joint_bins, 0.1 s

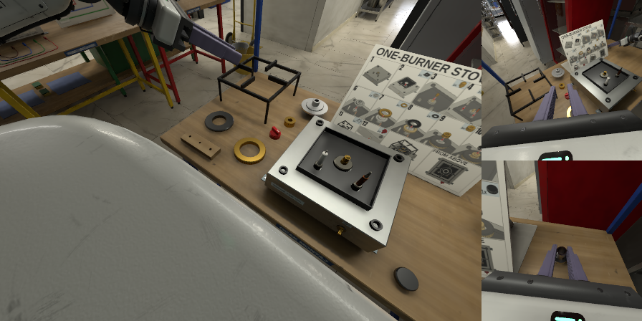R joints 80 40 -110 48 -106 11 32, 781 -407 843, 82 1 -57, 1 -100 0, 25. L joints 79 105 -62 128 -74 46 -3, 454 337 1111, 73 -39 -56, -46 -89 1, 30. Torso joints 342. Base. Camera 128 46 1301, 46 37 -81, 63 -78 0

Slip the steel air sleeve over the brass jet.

130 139 134 151 104 135 144 0 128 128 128 128 128 128 128 59 128 128 128 128
